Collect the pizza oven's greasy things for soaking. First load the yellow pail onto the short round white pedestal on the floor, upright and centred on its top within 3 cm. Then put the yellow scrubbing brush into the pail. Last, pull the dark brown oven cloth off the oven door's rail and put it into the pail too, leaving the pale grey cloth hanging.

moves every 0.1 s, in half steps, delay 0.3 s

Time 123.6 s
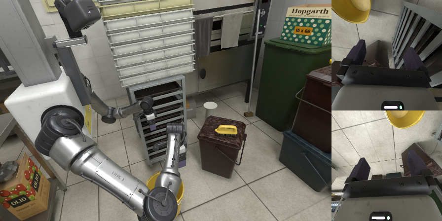C534 R501673393500600500466500594094e483633313 L458685481500600500466500594094e383667497

hold
L489504496e490498509
L471510490e472494521
L451516482e456488533
L437518477e446480543
L426522474e442472550
L420526471e440468551
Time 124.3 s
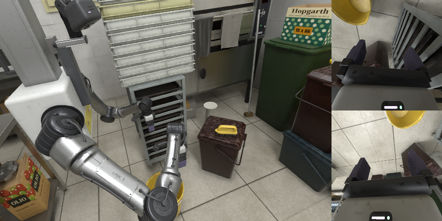C534 R501673393500600500466500594094e483633313 L454687479500600500466500594094e380667499

L417526470e435478531
L419526469e432488509
L427524469
L437520475
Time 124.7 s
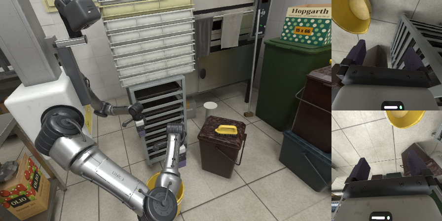C534 R501673393500600500466500594094e483633313 L438692473500600501466500594094e368661509

L453514482
L465510490
L478508493
hold
